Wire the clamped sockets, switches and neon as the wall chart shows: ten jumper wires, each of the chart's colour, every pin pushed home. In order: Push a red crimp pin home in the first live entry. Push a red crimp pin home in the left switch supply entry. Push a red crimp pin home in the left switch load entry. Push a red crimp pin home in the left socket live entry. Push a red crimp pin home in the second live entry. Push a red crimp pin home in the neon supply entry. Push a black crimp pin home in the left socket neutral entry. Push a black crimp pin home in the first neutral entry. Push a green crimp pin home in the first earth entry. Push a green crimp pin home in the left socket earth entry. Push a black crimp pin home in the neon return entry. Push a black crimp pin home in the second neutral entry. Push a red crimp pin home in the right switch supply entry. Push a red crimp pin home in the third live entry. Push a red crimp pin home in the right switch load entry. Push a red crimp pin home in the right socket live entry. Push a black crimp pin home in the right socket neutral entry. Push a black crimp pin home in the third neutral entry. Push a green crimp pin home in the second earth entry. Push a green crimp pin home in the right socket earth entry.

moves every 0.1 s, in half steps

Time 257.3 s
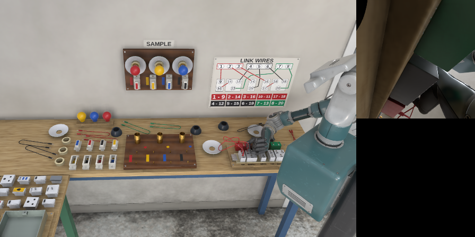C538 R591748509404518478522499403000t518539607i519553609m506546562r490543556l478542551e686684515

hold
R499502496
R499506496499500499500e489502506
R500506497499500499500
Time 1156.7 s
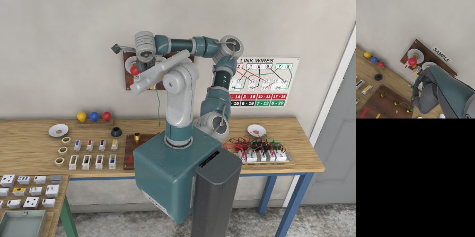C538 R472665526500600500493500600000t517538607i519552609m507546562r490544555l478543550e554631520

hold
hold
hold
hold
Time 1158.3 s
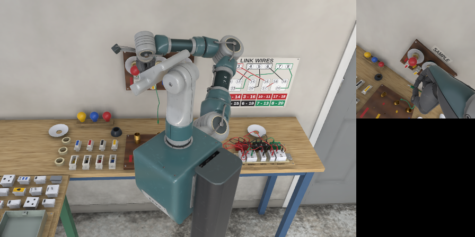C538 R472665526500600500493500600000t517538607i519552609m507546562r490544555l478543550e554631520

hold
hold
hold
hold
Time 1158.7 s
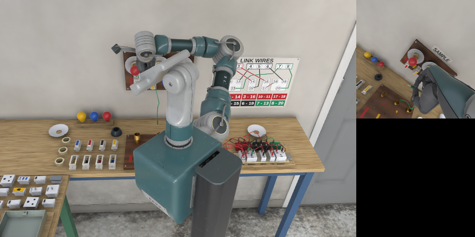C538 R472665526500600500493500600000t517538607i519552609m507546562r490544555l478543550e554631520

hold
hold
hold
hold
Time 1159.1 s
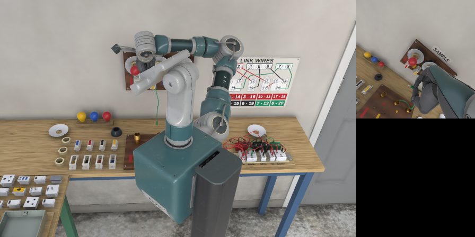C538 R472665526500600500493500600000t517538607i519552609m507546562r490544555l478543550e554631520

hold
hold
hold
hold
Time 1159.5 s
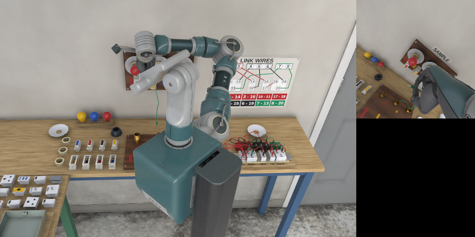C538 R472665526500600500493500600000t517538607i519552609m507546562r490544555l478543550e554631520

hold
hold
hold
hold
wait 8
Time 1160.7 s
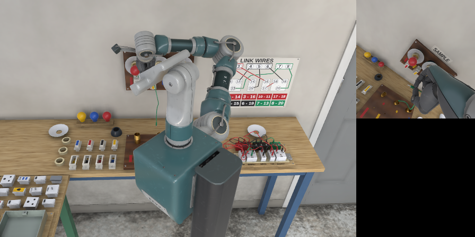C538 R472665526500600500493500600000t517538607i519552609m507546562r490544555l478543550e554631520

hold
hold
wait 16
B499499500
B495494498
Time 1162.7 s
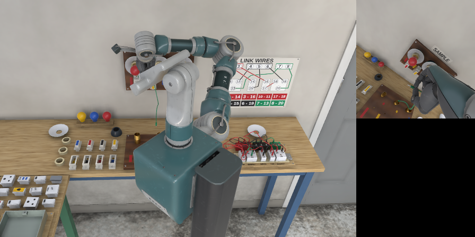C538 R472665526500600500493500600000t517538607i519552609m507546562r490544555l478543550e554631520

B488486495
B481477492
R508498497 B475470490
B470464488
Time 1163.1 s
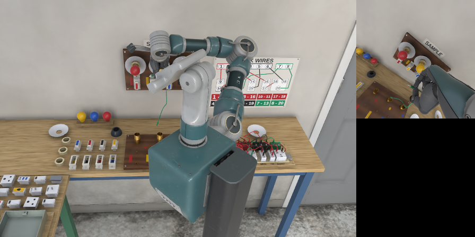C538 R485665528500600500495500600000t517538607i519552609m507546562r490544555l478543550e568631520

B465459486
B462455485
B460453484
B460452483
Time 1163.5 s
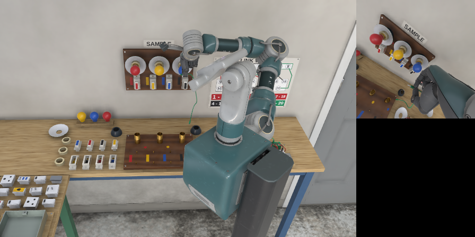C538 R519665532500600500500500600000t517538607i519552609m507546562r490544555l478543550e597631520

B460453483
B462455484
B465459486
B469463488
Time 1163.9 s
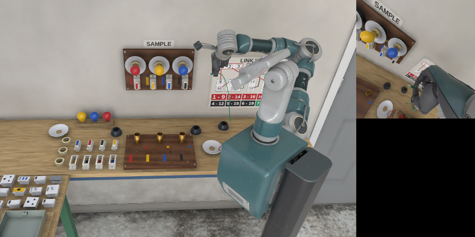C538 R550665534500600500504500600000t517538607i519552609m507546562r490544555l478543550e627631519

B474469490
B480475492
B486483494
B493492497
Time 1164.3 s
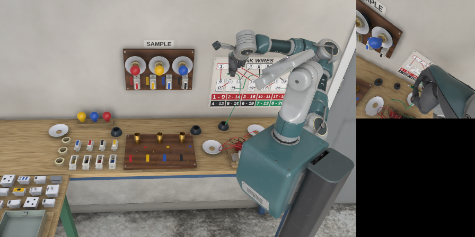C538 R564665535500600500506500600000t517538607i519552609m507546562r490544555l478543550e644630518

B497496498
B496493498
B491485495
B485477493
